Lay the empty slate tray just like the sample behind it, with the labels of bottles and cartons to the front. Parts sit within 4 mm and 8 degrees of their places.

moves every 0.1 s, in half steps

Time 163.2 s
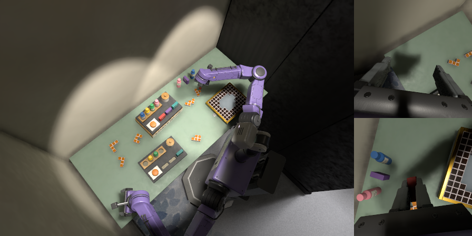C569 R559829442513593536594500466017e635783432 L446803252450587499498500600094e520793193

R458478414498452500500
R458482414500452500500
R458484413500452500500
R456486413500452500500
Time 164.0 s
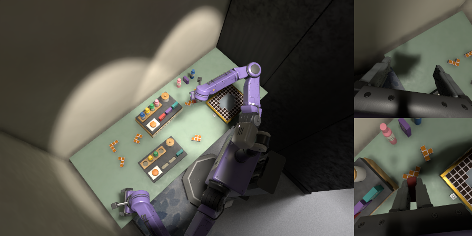C569 R544823412492593537597500522017e622774432 L446803252450587499498500600094e520793193

R456496409498452500500
R456498409498452500500
R456498409498450500500
R458498409498450502500
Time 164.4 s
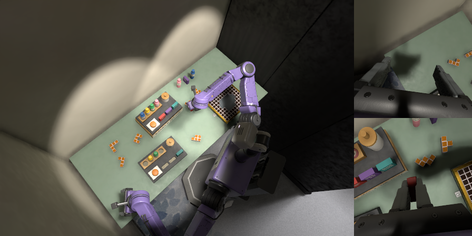C569 R536823397482593533587499549017e612771431 L446803252450587499498500600094e520793193

R458500409498452502500
R458500409500452502500
R456500409500452500500
R456500409498452500500
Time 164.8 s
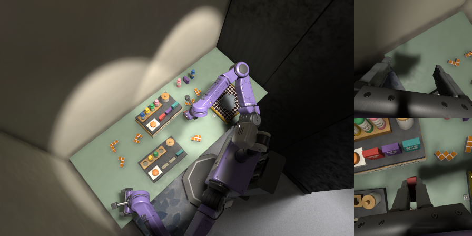C569 R529823381473593527570499572017e601768428 L446803252450587499498500600094e520793193

R456500409498452500500
R456500409498452500500
R458502407498450500500
R458502407498450502500
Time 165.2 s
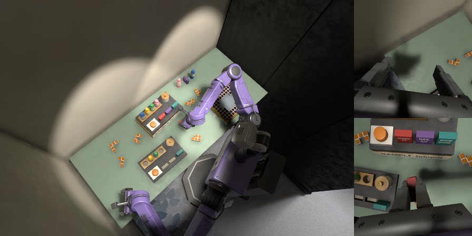C569 R522823365467593518546499589017e590767423 L446803252450587499498500600094e520793193

R458504407498452502500
R458506407498452502500
R458508407498452500500
R458512409500452500500
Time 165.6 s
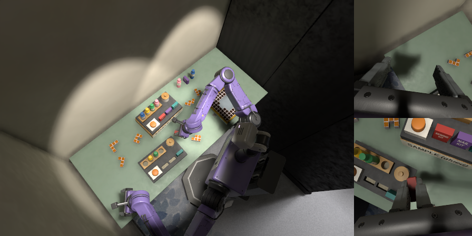C569 R515824349464593507519500598017e579767417 L446803252450587499498500600094e520793193

R458512409500452500500
R460516408498452502500
R460518408498452502500
R460524410498452500500
